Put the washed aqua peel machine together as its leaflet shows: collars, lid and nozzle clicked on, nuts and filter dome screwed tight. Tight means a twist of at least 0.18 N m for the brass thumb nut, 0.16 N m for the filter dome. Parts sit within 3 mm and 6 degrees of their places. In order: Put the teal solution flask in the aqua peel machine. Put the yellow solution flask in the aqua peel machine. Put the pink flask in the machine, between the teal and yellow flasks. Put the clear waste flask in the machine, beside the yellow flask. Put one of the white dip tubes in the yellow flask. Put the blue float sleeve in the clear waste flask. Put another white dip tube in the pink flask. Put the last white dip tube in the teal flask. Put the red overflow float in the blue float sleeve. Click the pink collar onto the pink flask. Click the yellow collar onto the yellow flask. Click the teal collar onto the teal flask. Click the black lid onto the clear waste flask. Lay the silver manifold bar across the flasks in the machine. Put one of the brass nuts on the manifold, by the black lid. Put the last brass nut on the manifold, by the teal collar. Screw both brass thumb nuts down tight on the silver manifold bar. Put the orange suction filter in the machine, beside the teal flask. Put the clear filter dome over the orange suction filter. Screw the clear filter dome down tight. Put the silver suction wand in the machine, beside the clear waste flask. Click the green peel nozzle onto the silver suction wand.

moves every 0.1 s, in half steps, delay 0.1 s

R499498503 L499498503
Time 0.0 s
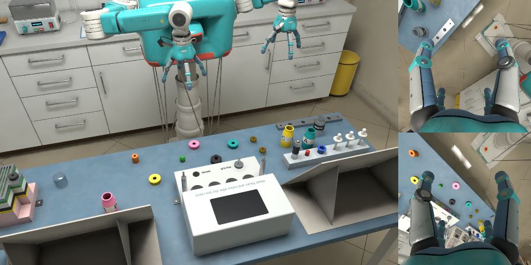C539 R485638494500600501596500527126t500427623i572500623m500572623r428500623e414595508 L575630529500600501404500473126t500573623i573500623m500427623r427500623e615588588

R499492503 L499492503
R499480503e503506496 L499480503e503502494
R498466501e505502493 L499466503e504496491
R500454500e506490495 L501456502e503484492
R501446502e508480498 L499446503e500478491
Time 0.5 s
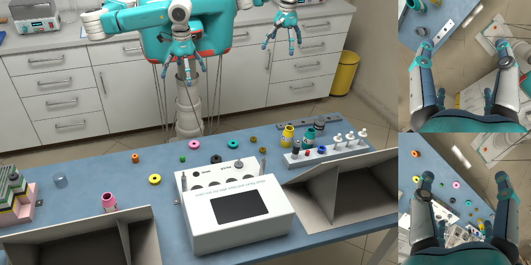C539 R485634494500600501596500527126t500427623i572500623m500572623r428500623e415595508 L575626529500600501404500473126t500573623i573500623m500427623r427500623e616587587

R499450503e506476499 L498450501e498474492
R499460503e504478498 L499460503e500476496
R499460503e504478498 L499460503e500476496
R501462502e504476498 L499462503e500474496
R501460502e504474498 L498460501e500472496
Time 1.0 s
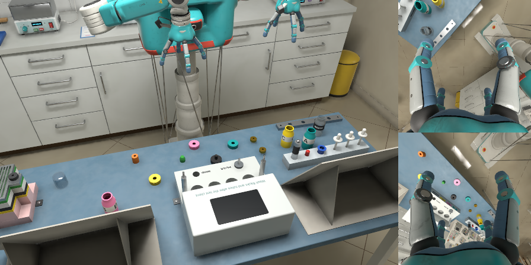C539 R485621494500600501596500527126t500427623i572500623m500572623r428500623e417589507 L575613529500600501404500473126t500573623i573500623m500427623r427500623e616581585

R499456503e504474498 L499458503e500472496
R498458501e504476498 L499458503e500472496
R499464503e504480498 L499464503e500476496
R499476503e504490498 L499476503e502484495
Re504502498 Le500496496
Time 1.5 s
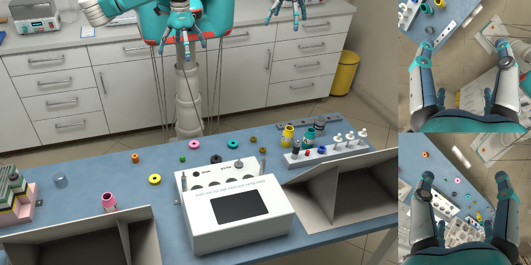C539 R485611494499600501596500527126t500427623i572500623m500572623r428500623e418582507 L575603529500600500404500473126t500573623i573500623m500427623r427500623e616573584

L500496500
hold
L499494503
hold
B500500498
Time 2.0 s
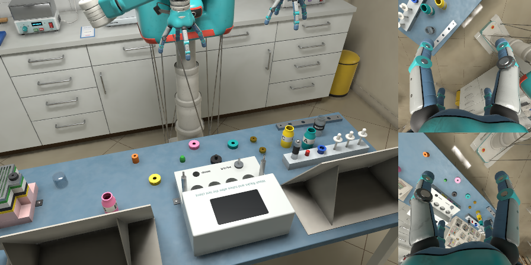C539 R485611494499600501596500527126t500427623i572500623m500572623r428500623e418582507 L575602529500600501404500473126t500573623i573500623m500427623r427500623e616572583

B502500491
B504500478
L497498499 B505499464
R496496500 B507498453
L497496499 B510496445
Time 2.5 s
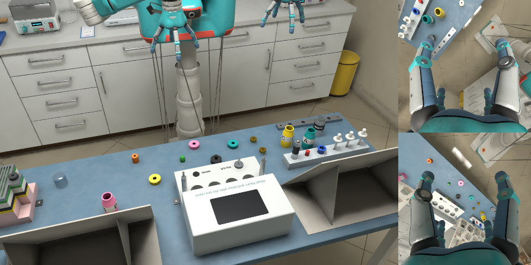C539 R477610492499600501598500519126t500427623i572500623m500572623r428500623e413582510 L569602520500600500402500481126t500573623i573500623m500427623r427500623e615572574

B512495439
R499500498 B512493436
B512490437
B513487442
B513485448
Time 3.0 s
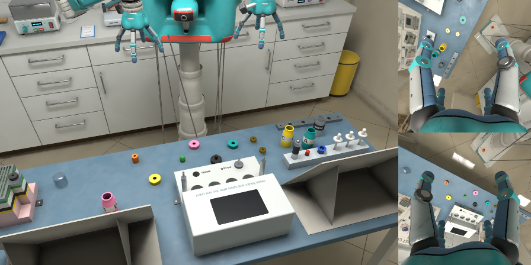C539 R447610492500600501600500491126t500427623i572500623m500572623r428500623e391582526 L544602493500600500400500509126t500573623i573500623m500427623r427500623e603572533

B512482455
B512480461
B511478471
B510476485
B508475493
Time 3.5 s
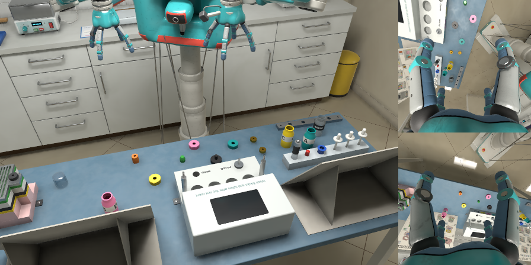C539 R425611496500600501596500471126t500427623i572500623m500572623r428500623e377582542 L520602476501600500404501529126t500573623i573500623m500427623r427500623e585572501

B506474506
R505496504 L504496507 B508473515
B517474523
R499498498 B528474542
R497500490500500500500 L498502492 B537476561
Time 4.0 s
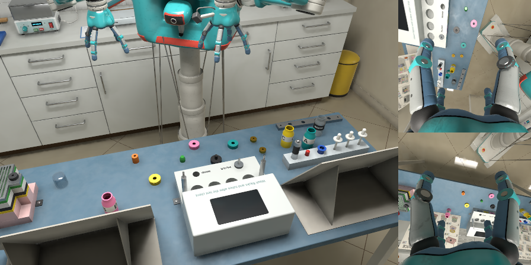C539 R422610492500600501595500469126t500427623i572500623m500572623r428500623e374582541 L517602472500600500405500531126t500573623i573500623m500427623r427500623e581572493

R503500492 L503502494 B546478575
L504498500 B554481585
R503498501 L503496501 B560485590
B565488595
B568492598
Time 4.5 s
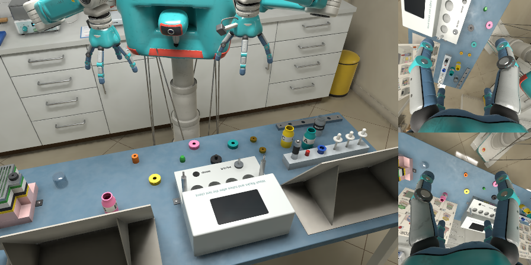C539 R435610456500600501599500488126t500427623i572500623m500572623r428500623e378582499 L532602454501600500401501513126t500573623i573500623m500427623r427500623e590572488

R504498498 L504500498 B567495597
B564498592
B560501582
B554504567
B545506552
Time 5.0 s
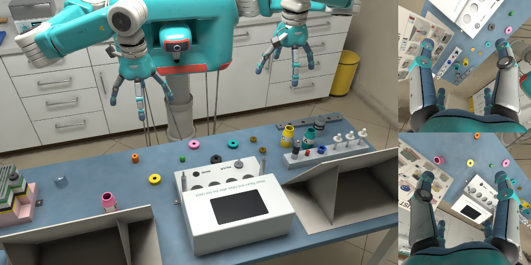C539 R465610415500600501599500516126t500427623i572500623m500572623r428500623e398582441 L559602441500600500401500484126t500573623i573500623m500427623r427500623e605572489

L499496503 B535507533
R496494509 B524509509
R493494508 L494494505 B511511491
L492494506
hold
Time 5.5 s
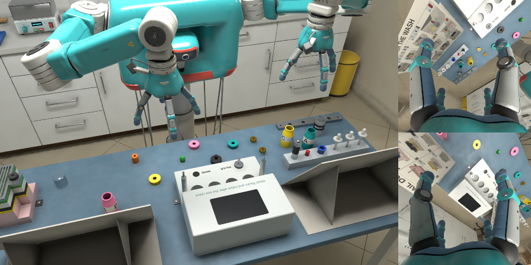C539 R480611401499600501597500526126t500427623i572500623m500572623r428500623e413582416 L570603436500600501403500474126t500573623i573500623m500427623r427500623e611572490

hold
R503498501
hold
hold
hold
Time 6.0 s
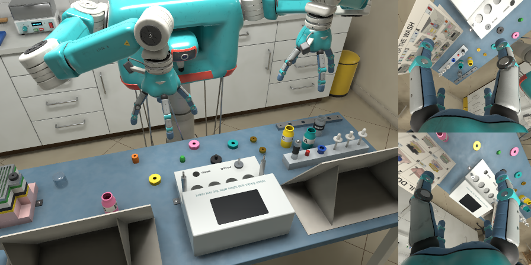C539 R478610402500600501597500525126t500427623i572500623m500572623r428500623e411582417 L569602435500600501403500475126t500573623i573500623m500427623r427500623e611572489

hold
hold
R489510501500504500500t500503500i497500500m500497500r503500500e484498499 L504512507500496500500t500497500i496500500m500503500r504500500e507496514 B500500500
R479524502500510500500t500512500i489500500m500489500r511500500e467494501 L511526517500490500500t500488500i488500500m500512500r512500500e515492528
R471532504500514500500i488500500m500488500r512500500e458496502 L518536527500486500500t500488500i488500500m500512500r512500500e522504538
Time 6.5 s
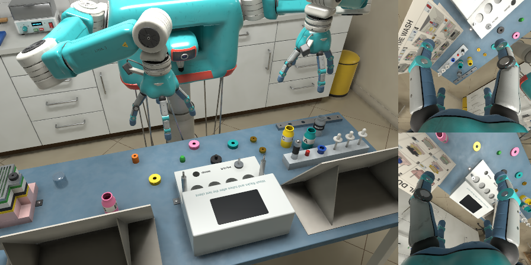C539 R476612402500600501597500523126t500430623i570500624m500570624r430500624e410582417 L569605436500600501404500473126t500571623i570500623m500430623r430500623e611572490

R468536503500514500500t500510499i490500499m500490499r510500499e454498503 L522544529500484500500t500490500i489500500m500511500r511500500e522512538
R466540500500514500500t500507499i490500499m500490499r510500499e455496505 L524550528500484500500t500494500i489500500m500511500r511500500
R466542500500516500500t500506500i489500500m500489500r511500500e458496506 L524552528500484500500t500495500i489500500m500511500r511500500
R464540501500516500500t500505500i488500500m500488500r512500500e458510506 L522552529500482500500t500495500i489500500m500511500r511500500
R465540502500516500500t500505500i488500500m500488500r512500500e463520506 L522550529498482501500t500494500i489500500m500511500r511500500
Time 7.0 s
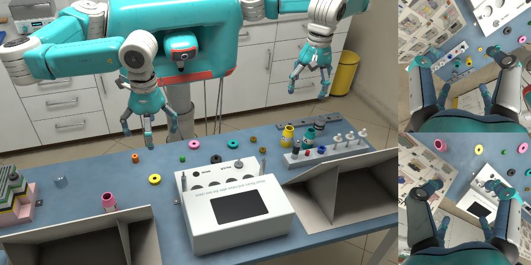C539 R468623402499600501600500510096t500444623i554500623m500554623r446500623e398581418 L575617443500600501408501460097t500557624i553500624m500447624r447500624e617575500

R467540501499516498500t500507500i488500500m500488500r512500500e465520507 L524550528498484501500t500493500i489500500m500511500r511500500
R466540500500516500500t500508500i488500500m500488500r512500500 L525550530500484500500t500492500i488500500m500511500r512500500
R464538501500516500500t500509500i488500500m500488500r512500500 L525548530500482500500t500491500i488500500m500512500r512500500e512520536
R464540501500516500500t500509500i495500500m500495500r505500500 L523550531500482500500t500491500i495500500m500505500r505500500
R464540501500516500500t500512500i495500500m500495500r505500500 L523550531499484498500t500489500i495500500m500506500r505500500
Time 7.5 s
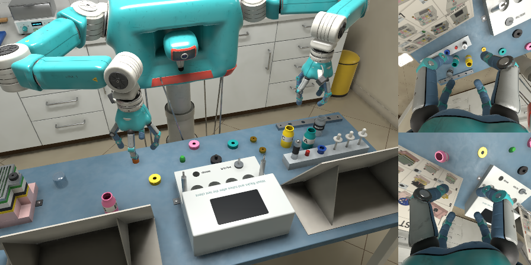C539 R458636401500600501600500493065t500456623i535500623m500535623r465500623e388586420 L582633451500600500417500444067t500544624i535500624m500464624r465500624e621579511

R466540500500514500500t500506500i498500500m500498500r502500500 L525550530500484500500t500494499i497500499m500503499r503500499
R464540501500514500500t500508498i484500496m500484496r516500496 L525548530500482500500t500491497i484500495m500517495r516500495
R466538500500516500500t500503500i499500500m500499500r501500500 L526548532500482500500t500496500i499500500m500501500r501500500
R464538501500516500500t500509498i489500497m500489497r511500497 L526548532500484500500t500492498i490500497m500510497r510500497
R464538501500516500500t500501501i506500501m500506501r494500501e468528517 L526548532500484500500t500499501i506500502m500494502r494500502
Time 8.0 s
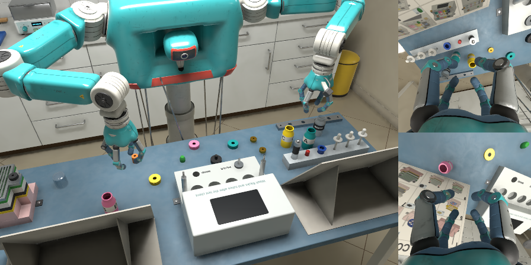C539 R448647401500600501598500478046t500467622i527500622m500527622r473500622e380592423 L589647460500600500427500431046t500532622i527500622m500473622r473500622e623581521

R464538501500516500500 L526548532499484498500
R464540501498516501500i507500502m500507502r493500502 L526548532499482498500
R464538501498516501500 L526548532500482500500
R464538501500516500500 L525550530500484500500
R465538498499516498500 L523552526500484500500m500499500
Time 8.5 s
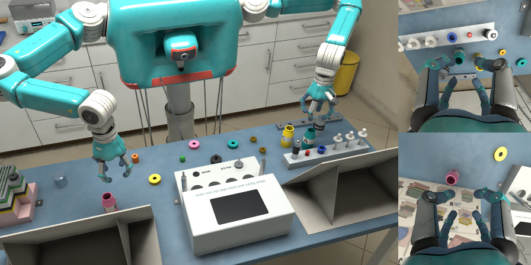C539 R438659401500600500593500463049t500468623i531500623m500531623r469500623e372598428 L596661468500600500440500420049t500532623i531500623m500469623r469500623e624582529

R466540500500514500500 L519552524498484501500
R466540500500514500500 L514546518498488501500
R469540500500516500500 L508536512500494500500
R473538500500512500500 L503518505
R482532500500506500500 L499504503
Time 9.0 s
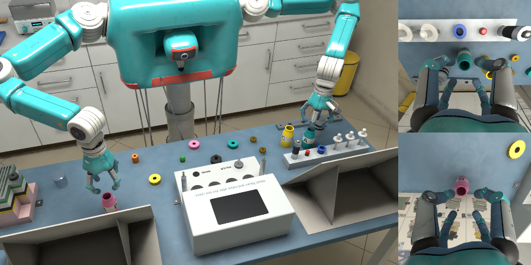C539 R429671400500600500587500450050t500468623i531500623m500531623r469500623e366602432 L600674473500600500448500414050t500532623i531500623m500468623r469500623e624586532

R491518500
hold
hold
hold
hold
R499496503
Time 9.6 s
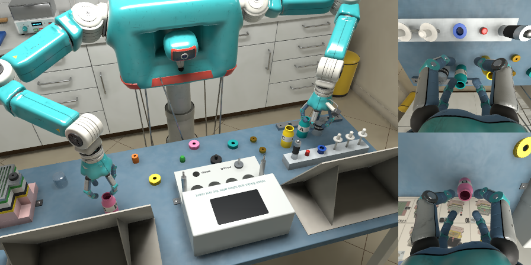C539 R427674400500600500586500449050t500468623i531500623m500531623r469500623e365604433 L600674473500600500448500414050t500532623i531500623m500468623r469500623e624586531

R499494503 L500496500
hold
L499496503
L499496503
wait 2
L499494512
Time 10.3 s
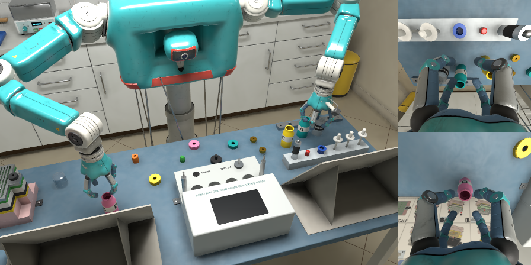C539 R427674400500600500586500449050t500468623i531500623m500531623r469500623e365604434 L600674473500600500448500414050t500532623i531500623m500468623r469500623e624586532

L498490526
L496488545
L495490559
L493494565500498500500
L493498560
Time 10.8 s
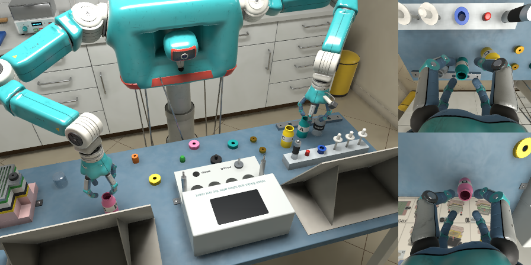C539 R427674400500600500586500449050t500468623i531500623m500531623r469500623e365604433 L599672481500600500448500414050t500532623i531500623m500468623r469500623e623580538

L495504543
L498510526
L501508511
hold
hold
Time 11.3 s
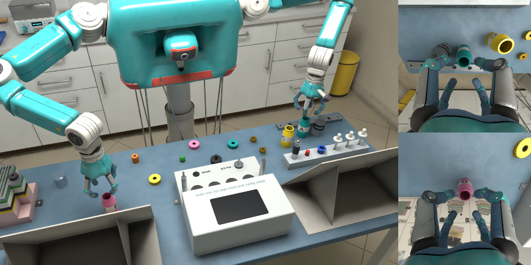C539 R427674400500600500586500449050t500468623i531500623m500531623r469500623e365604433 L598674491500600500449500414050t500532623i531500623m500468623r469500623e622575543

hold
L500510500
L500524500
L500536500
L500540500
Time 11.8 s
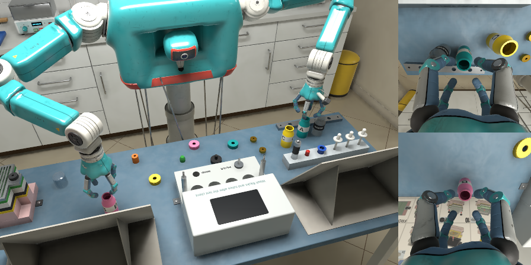C539 R427674400500600500586500449050t500468623i531500623m500531623r469500623e365604434 L598678491500600500449500414050t500532623i531500623m500468623r469500623e622578542

L500532500
L499520503
L499510503
hold
hold
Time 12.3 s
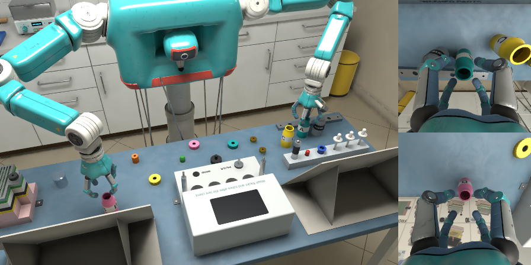C539 R427674400500600500586500449050t500468623i531500623m500531623r469500623e365604434 L598685491500600500449500414050t500532623i531500623m500468623r469500623e624584540

Lt500496500i496500500m500505500r504500500
Lt500489500i488500500m500512500r512500500
Lt500489500
Lt500492498i487500496m500513496r513500496
Lt500498500i497500499m500503499r503500499
Lt500493497i488500495m500511495r511500495
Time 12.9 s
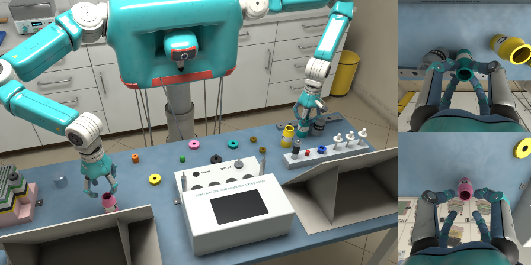C539 R427674400500600500586500449050t500468623i531500623m500531623r469500623e365604434 L598685491500600500449500414029t500521623i521500623m500479623r479500623e624584540

Lt500482491i475500486m500525486r525500486
Lt500474483i463500473m500536474r537500473
L500494500t500474483m500536474
L500480500t500476485i465500475m500534475r535500475
L497462499i466500476m500534476r534500476
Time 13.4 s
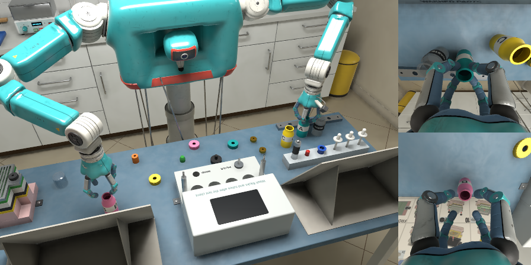C539 R427674400500600500586500449050t500468623i531500623m500531623r469500623e365604434 L598684491500600500449500414025t500519622i519500622m500481622r481500622e623584540

L491438491t500477486m500533477
L485420483i467500477r533500477
L475412473
L465412462
L454422450
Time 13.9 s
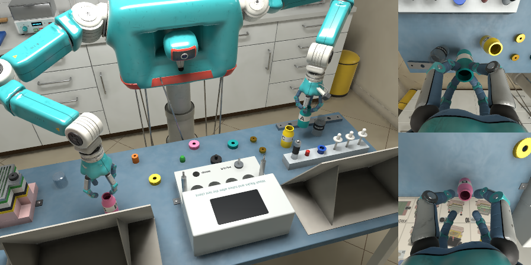C539 R427674400500600500586500449050t500468623i531500623m500531623r469500623e365604433 L595667487500600500449500414025t500519622i519500622m500481622r481500622e622575542

L446436440e509520444
L438454433
L433466427t500478487m500532478r533500478
L432472425
L432472425
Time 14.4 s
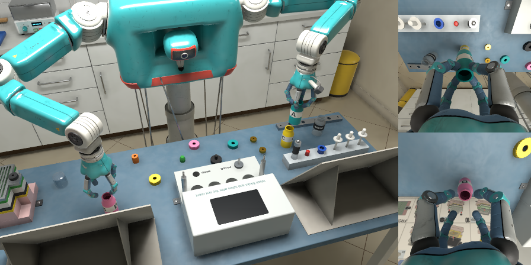C539 R427674400500600500586500449050t500468623i531500623m500531623r469500623e365603434 L580652470500600500449500414025t500519622i519500622m500481622r481500622e624582525

L432472425
L432472425
L430472426
L431474428
L432474425
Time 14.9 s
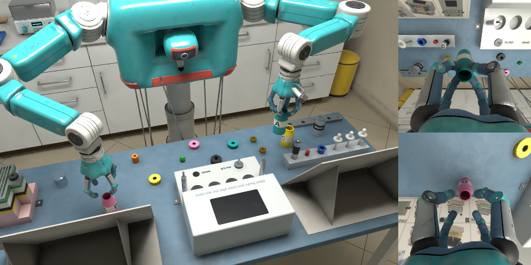C539 R427674400500600500586500449050t500468623i531500623m500531623r469500623e365603434 L561645449500600500449500414025t500519622i519500622m500481622r481500622e616591495

L432476425e440498414
L434482429e437492422
L439490435e439500435
L451506449
L465522462
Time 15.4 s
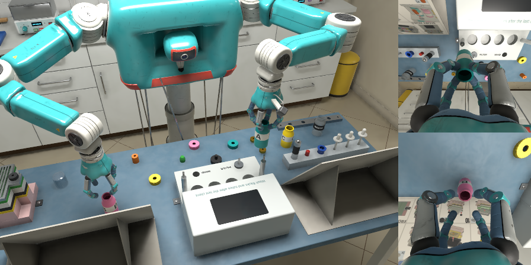C539 R427674400500600501586500449050t500468623i531500623m500531623r469500623e365604434 L543641428500600501449501414025t500519622i519500622m500481622r481500622e599592472

L480550479
L491572491
L496584497
L498586501
L499568503
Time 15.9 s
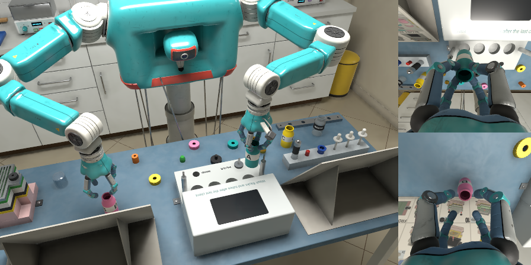C539 R427674400500600500586500449050t500468623i531500623m500531623r469500623e365604434 L537656422500600500449500414025t500519622i519500622m500481622r481500622e593600468

L501544502
L501520502
L499504503
hold
hold
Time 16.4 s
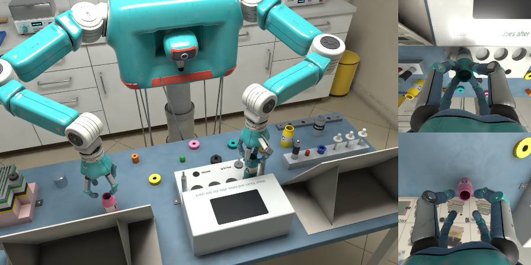C539 R427674400500600500586500449050t500468623i531500623m500531623r469500623e365604433 L537667422500600500449500414025t500519622i519500622m500481622r481500622e592606469

L502504504
L503514505501500502500
L501518506
L500518504501500502500
L500516504
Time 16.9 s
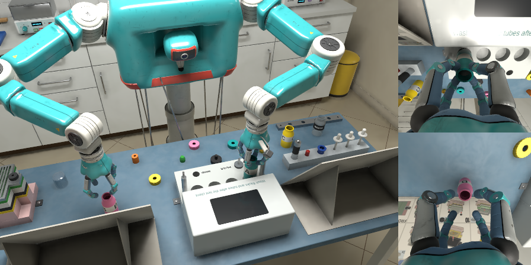C539 R427674400500600500586500449050t500468623i531500623m500531623r469500623e365604433 L538670423499600500449500414025t500519622i519500622m500481622r481500622e592608470

L501514502
L501516502
L501520502
L499520503
L498516501
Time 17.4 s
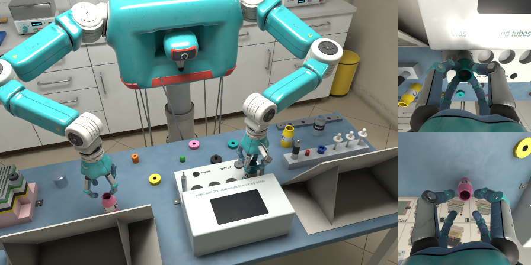C539 R427674400500600500586500449050t500468623i531500623m500531623r469500623e365604433 L538676423499600501449500414025t500519622i519500622m500481622r481500622e591611470

hold
L499500503
hold
L501498502
hold
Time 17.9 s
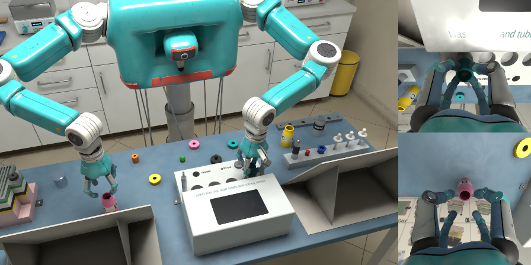C539 R427674400500600500586500449050t500468623i531500623m500531623r469500623e365604433 L537678423498600501449500414025t500519622i519500622m500481622r481500622e591612470

hold
Lt500488494i482500491m500518491r518500491
Lt500501500i499500500m500501500r501500500
Lt500501500i501500500m500499500r499500500
Lt500502500i502500500m500498500r498500500
